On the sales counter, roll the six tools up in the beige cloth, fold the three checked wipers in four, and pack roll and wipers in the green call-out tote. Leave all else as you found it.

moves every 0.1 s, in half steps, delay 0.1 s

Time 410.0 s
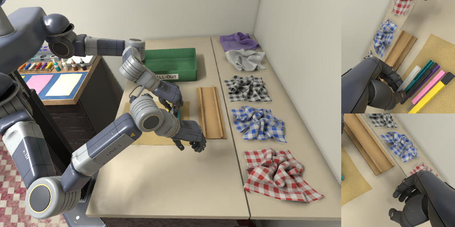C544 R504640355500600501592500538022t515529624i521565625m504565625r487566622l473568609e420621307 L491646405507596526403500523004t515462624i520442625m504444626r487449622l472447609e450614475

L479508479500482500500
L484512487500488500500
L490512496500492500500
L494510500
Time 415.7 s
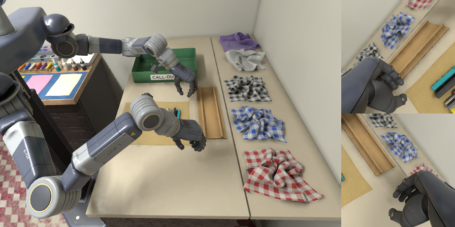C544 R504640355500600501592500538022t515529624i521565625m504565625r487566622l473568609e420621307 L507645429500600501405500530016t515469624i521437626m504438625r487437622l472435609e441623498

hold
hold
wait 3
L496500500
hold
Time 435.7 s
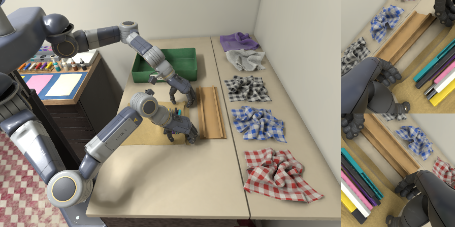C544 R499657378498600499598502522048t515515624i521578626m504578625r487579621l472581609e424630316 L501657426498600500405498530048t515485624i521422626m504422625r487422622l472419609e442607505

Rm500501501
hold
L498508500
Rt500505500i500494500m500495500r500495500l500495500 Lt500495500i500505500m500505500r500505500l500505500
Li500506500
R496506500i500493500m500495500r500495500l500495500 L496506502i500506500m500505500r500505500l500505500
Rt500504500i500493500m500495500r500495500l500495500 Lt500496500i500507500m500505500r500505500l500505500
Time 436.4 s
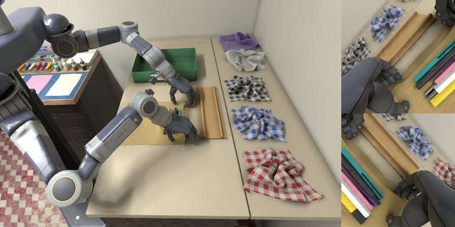C544 R499657378499600499598502522042t515518624i521575626m504575625r487575622l472577609e424630316 L502657426498600500405498530042t515482624i521425626m504425625r487425622l472423609e441607505

Rt500504500i500493500m500495500r500495500l500495500 Lt500496500i500507500m500505500r500505500l500505500
R496504498i500493499m500495500r500495500l500495500 Li500507500m500505500r500505500l500505500
Rt500504500i500493499m500495500r500495500l500495500 Lt500496500i500507499m500505500r500505500l500505500
Rt499504500i500493499m500495500r500495500l500495500 Lt500496500i500507499m500505500r500505500l500505500
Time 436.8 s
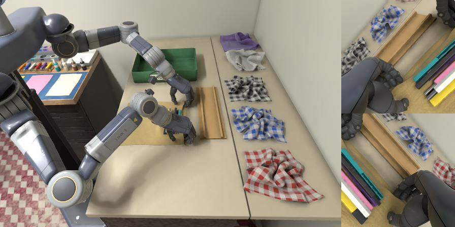C544 R499657378498600500598502522032t516522624i521569626m504569625r487569622l472571609e424630316 L501657426498600500405498530032t515478624i521431626m504431625r487431622l472428609e441607505

Rt499504500i500495500m500495500r500495500l500495500 Lt500496500i500507500m500505500r500505500l500505500
Rt500504500i500496500m500495500r500495500l500495500 Lt500496500m500505500r500505500l500505500
Rt500504500i500495500m500495500r500495500l500495500 Lt500496500i499505500m500505500r500506500l500505500
Rt500505500i499495500m500495500r500495500l500495500 Lt500496500i499507499m500505500r500506500l500505500
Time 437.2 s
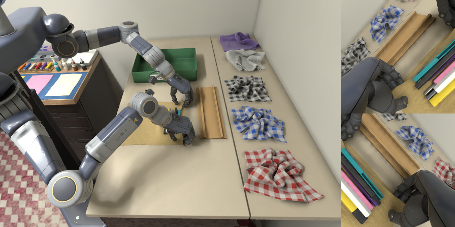C544 R499657378498600500597502522021t515527624i522563626m504562625r487563622l472565609e424630316 L501657426498600500405498530020t515473624i522438626m504437625r487437622l472435609e441607505

R498504498t500505500i499494500m500495500r500495500l500495500 Lt500495500i499507499m500505500r500506500l500505500
Rt500505500i499494500m500495500r500495500l500495500 Lt500495500i500507499m500505500r500506500l500505500
Rt500505500i500493499m500495500r500495500l501495500 Lt500495500i500506500m500505500r500506500l500505500
Rt500505500i500492499m500495500r500495500l501495500 Lt500495500i500506500m500505500r500506500l501505500
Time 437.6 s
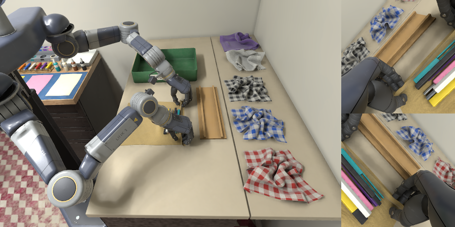C544 R499657378498600500597502522010t515533624i521559626m504556625r487557622l472558609e424630316 L501657426497600500405498530009t515467624i521444626m504444625r487445622l472441609e441607505

Rt500505500i500492499m500495500r500495500l500495500 Lt500495500i499506500m500505500r500506500l501505500
Rt500505500m500495500r500495500l500495500 Lt500495500i499507499m500505500r500506500l500505500
Rt500505500i499493499m500495500r500495500l500495500 L498508504t500495500i500507498m500505500l500505500
Rt500506500i499493498m500495500r500495500l500496500 Lt500494500i500506498m500505500l500505500
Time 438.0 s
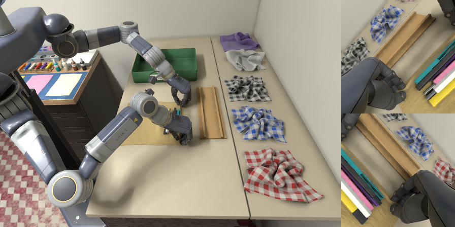C544 R499657378498600500597502522000t515537625i522553626m504551626r487551622l472552609e424630316 L501657426497600500405498530000t515463625i521449626m504449625r487452622l472447609e441607505

R498506496t500507499 Lt500496499i500502499m499500500
Rt500505499i500497499m500498499 Lt501480493i498511496m500505498
Rt502521492i499489496m501494497 Lt503466484i497518491m501509495
Rt504534483i498481491m501490494 L498508506t505457477i497523488m501512494
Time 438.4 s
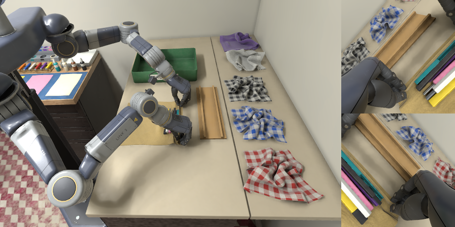C544 R499657378498600499597502522000t515538626i522551626m504549626r487547622l472549609e424630316 L501658426497600500405498530000t515463625i521450625m504451625r487454622l472451609e442607505

Rt505541477i497476489m502487493 L498510506
Rm502488493
R496506496i498476488 L498510504
Rt506540477 L496508504
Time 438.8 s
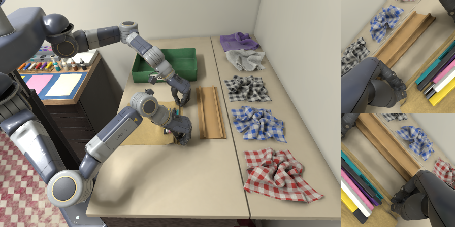C544 R498657378498600499597502522000t515540625i521550626m503547625r487546622l472549609e424630316 L501657426498600500405498530000t516462625i522449626m508451626r487454622l472452609e441607505

hold
R496506496 L496510504
hold
R496506496
R494504496 L494508504
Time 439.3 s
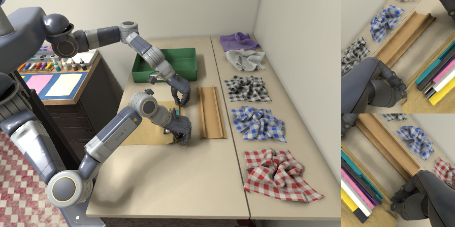C544 R498657378498600500597502522000t515540625i521551626m503548625r487546622l472549609e424630316 L501657426498600500405498530000t516462625i522449626m508451626r487454622l472452609e441607505

hold
R496506496
R496506496 L494510506
hold
